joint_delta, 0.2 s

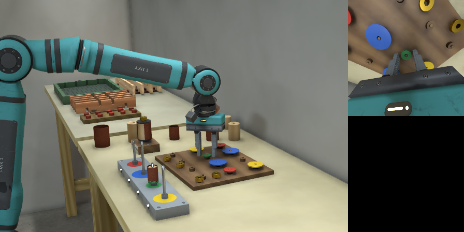R joints 0 5 101 0 74 -60, 700 0 35, 0 0 -100, -87 50 0, 36. Camera 338 -1430 517, 18 95 -24, 98 -19 -5

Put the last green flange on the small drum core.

R502499501504499497464
